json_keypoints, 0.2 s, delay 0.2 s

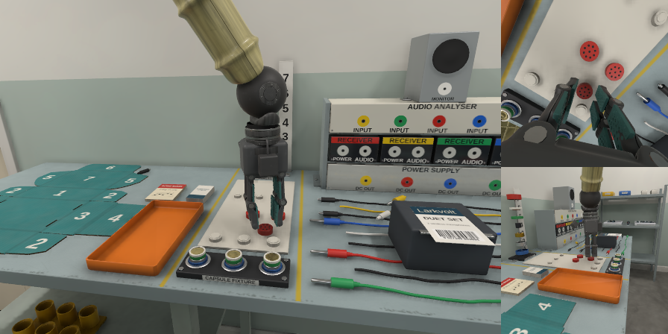R 498 -622 47, -1 -1 -100, -13 -99 1, 33. Base. Camera 5 -450 316, 91 -27 -31, -29 -96 -3
{"arm": {"points": [499.4, -621.0, 166.9, 501.2, -595.5, 46.6, 494.4, -648.3, 47.1]}, "base": [0.0, 0.0, 0.000]}

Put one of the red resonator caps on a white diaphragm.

{"arm": {"points": [498.7, -622.3, 150.7, 500.8, -596.4, 30.5, 494.4, -649.3, 30.9]}, "base": [0.2, 0.0, 0.000]}
